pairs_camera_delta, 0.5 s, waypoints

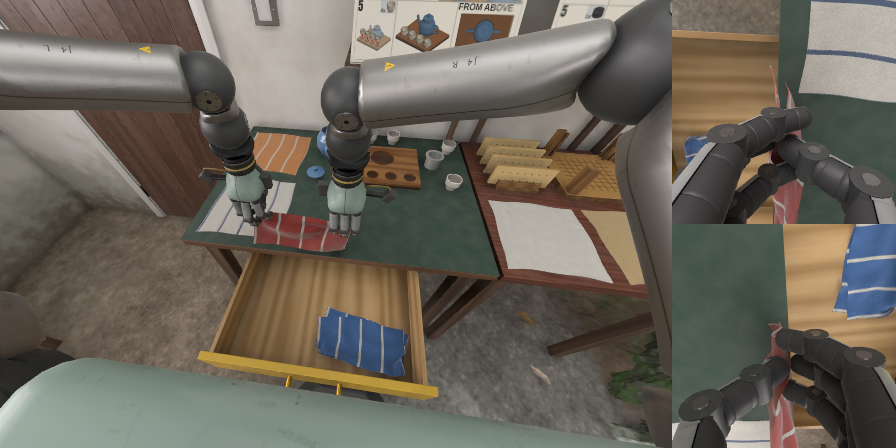R 23 4 578, 1 62 78, -12 78 -62, 0, tips 0 -6 142, 23 3 143, 0 12 147, -23 4 144. L -186 -22 594, 0 62 79, 16 -78 61, 0, tips 0 5 139, 23 10 141, 0 -13 145, -23 9 142. Base. Camera 1374, 0 -62 -78

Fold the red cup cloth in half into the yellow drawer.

R: position x=-17 y=+36 z=-1 rotation rx=-0.1 ry=-0.1 rz=+0.0 grip=-1 thumb thumb_x=+0 thumb_y=+8 thumb_z=-4 index index_x=+0 index_y=+0 index_z=+0 middle middle_x=+0 middle_y=-10 middle_z=-3 ring ring_x=+0 ring_y=-1 ring_z=+0 | L: position x=-18 y=+36 z=+0 rotation rx=-0.2 ry=-0.1 rz=+0.1 grip=-1 thumb thumb_x=+0 thumb_y=-4 thumb_z=-2 index index_x=+0 index_y=+0 index_z=+0 middle middle_x=+0 middle_y=+5 middle_z=-2 ring ring_x=+0 ring_y=+1 ring_z=-1 | base forward=+0 left=+0 turn_left=+0.0
